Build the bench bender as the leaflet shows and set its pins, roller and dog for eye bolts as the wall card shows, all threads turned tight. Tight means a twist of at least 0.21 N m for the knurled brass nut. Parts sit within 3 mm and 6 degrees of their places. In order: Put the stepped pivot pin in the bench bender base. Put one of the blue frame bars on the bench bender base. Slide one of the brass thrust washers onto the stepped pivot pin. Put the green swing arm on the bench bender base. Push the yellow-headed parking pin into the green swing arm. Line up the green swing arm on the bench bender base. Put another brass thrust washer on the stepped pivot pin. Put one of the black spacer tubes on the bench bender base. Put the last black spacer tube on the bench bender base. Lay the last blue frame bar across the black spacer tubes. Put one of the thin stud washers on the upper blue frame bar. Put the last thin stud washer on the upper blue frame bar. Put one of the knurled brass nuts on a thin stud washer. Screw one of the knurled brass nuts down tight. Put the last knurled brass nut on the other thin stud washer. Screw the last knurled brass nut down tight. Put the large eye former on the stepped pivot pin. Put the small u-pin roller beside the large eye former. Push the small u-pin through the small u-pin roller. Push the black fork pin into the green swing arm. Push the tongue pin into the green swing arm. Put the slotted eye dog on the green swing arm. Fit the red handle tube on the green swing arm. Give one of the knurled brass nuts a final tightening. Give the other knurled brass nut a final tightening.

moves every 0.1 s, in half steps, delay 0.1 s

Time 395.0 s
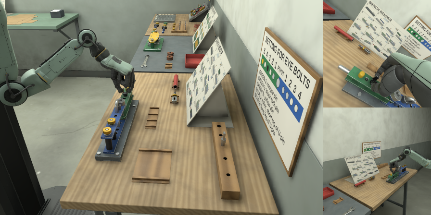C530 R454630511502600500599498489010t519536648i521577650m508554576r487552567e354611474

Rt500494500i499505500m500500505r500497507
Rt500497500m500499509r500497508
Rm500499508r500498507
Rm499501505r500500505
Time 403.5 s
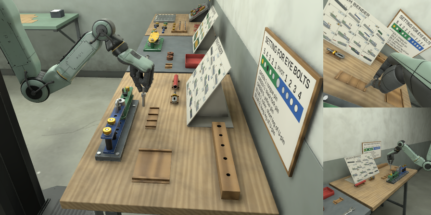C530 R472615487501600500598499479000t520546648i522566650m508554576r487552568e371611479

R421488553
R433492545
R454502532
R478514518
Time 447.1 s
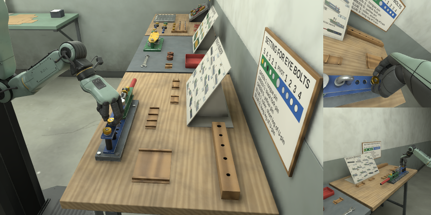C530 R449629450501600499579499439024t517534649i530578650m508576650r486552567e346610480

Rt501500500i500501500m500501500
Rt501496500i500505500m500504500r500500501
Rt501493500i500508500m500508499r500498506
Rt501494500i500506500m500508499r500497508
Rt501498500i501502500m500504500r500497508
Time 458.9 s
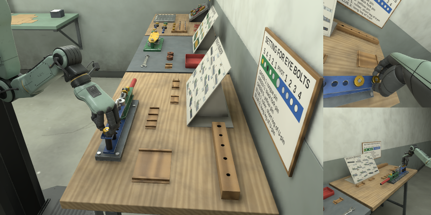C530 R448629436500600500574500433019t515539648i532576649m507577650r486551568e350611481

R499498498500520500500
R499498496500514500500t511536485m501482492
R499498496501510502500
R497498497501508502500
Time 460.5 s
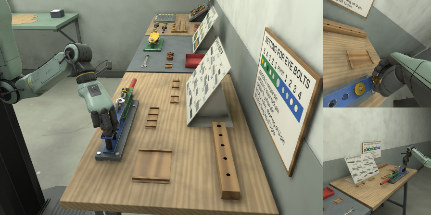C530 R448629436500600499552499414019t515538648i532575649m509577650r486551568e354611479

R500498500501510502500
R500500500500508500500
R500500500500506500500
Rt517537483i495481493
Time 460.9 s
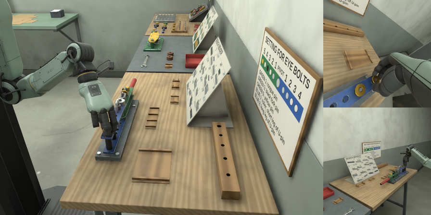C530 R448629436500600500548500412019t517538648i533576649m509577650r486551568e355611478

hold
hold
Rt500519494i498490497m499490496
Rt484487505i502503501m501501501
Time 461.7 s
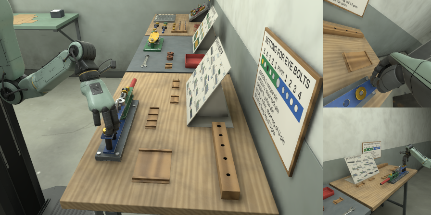C530 R449628436501600499547499412007t533551644i532576649m509579650r486551568e356611478

Rt483478504i500505500m500504499r500500501
Rt485481500i499507500m499507499r500498506
Rt493487499r500499506
Rt501497500m499502501r500499506
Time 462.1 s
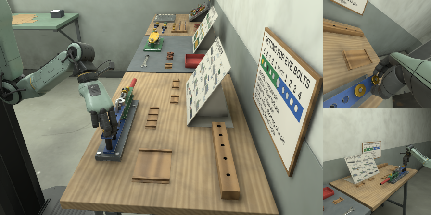C530 R447629436500600500547500412038t515526648i532582649m509585649r486550571e355611478

Rt505504501i499500501m500498501r500499506
Rr500499505
Rr500499504
Rt501502500
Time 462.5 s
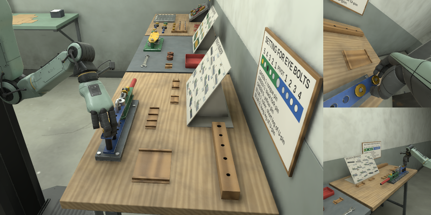C530 R448629436500600500547500412038t519527649i531584650m508584650r486549578e355611478

hold
R500486500t501498500i500503500m500502500
R500466500t500494500i500506500m500506500
R500444500t500491500i500509500m500509500
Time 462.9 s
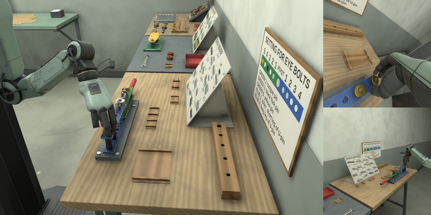C530 R448626436500600500547500412041t519526649i531586650m508586650r486548579e357611478

R500426500t500490500i500509500m500510500
R500424500
R500436500
R500452500
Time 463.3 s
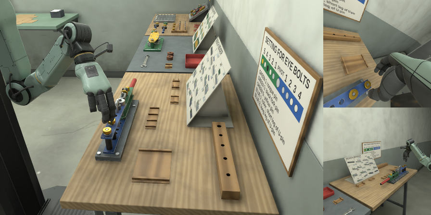C530 R447610436500600499547499412060t519517649i531595650m508596650r486548579e368611475

R500468500
R500482500
hold
hold
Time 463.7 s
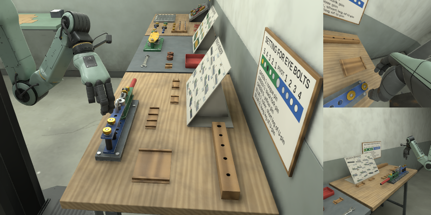C530 R447605436500600500547500412060t519516649i531595650m508596650r486548579e372611474

hold
hold
hold
hold
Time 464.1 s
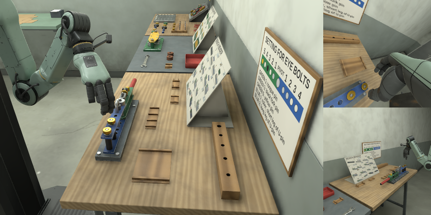C530 R447605436500600500547500412060t519516649i531595650m508596650r486548579e372611474

hold
hold
hold
hold
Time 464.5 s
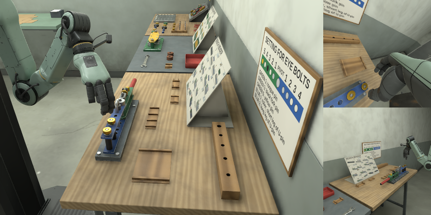C530 R447605436500600500547500412060t519516649i531595650m508596650r486548579e372611474

done
